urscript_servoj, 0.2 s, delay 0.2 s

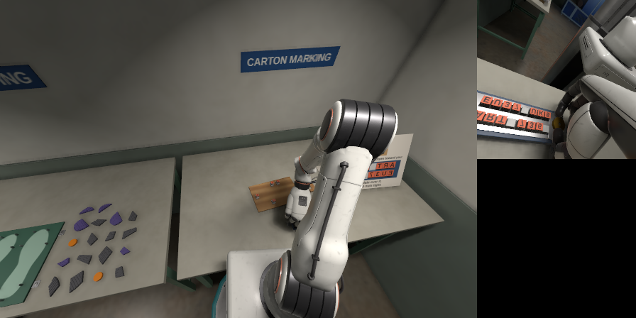R joints 21 31 122 -27 76 154, 330 -147 25, -1 0 -100, -98 20 1, 11, tips 16 43 153, 26 87 155, 9 64 89, -15 61 79, -31 60 72. Torso joints 560. Base. Camera 18 151 826, 67 -3 -74, -5 -100 0
servoj([0.3580, 0.5436, 2.1300, -0.4780, 1.3237, 2.6951])
rq_move(234)
set_thumb([0.016, 0.043, 0.153])
set_index([0.026, 0.087, 0.155])
set_middle([0.009, 0.064, 0.089])
set_ring([-0.015, 0.061, 0.079])
set_little([-0.031, 0.060, 0.072])
set_torso([0.560])
set_base([0.000, 0.000, 0.0000])

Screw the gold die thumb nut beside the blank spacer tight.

servoj([0.3770, 0.5663, 2.1144, -0.4178, 1.3187, 2.7393])
rq_move(255)
set_thumb([0.023, 0.055, 0.151])
set_index([0.027, 0.075, 0.152])
set_ring([-0.015, 0.062, 0.079])
set_base([0.000, 0.000, 0.0002])
